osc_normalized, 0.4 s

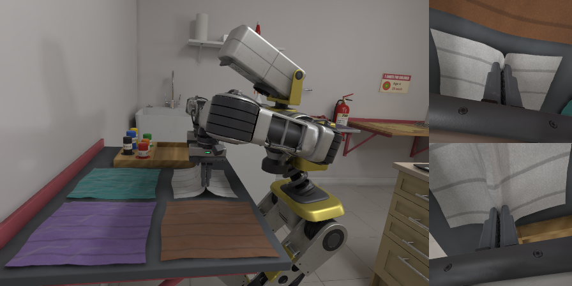R 266 -167 44, 0 0 -100, 99 -14 0, 3. L 292 28 45, 0 0 -100, 99 -14 0, 3. Base. Camera 480 744 363, -27 -93 -25, -96 26 6

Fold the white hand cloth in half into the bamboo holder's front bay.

[0.010, -0.009, 0.238, -0.002, -0.001, 0.012, 0.90, 0.011, -0.011, 0.239, -0.003, -0.002, 0.014, 0.92, 0.000, 0.000, 0.000]
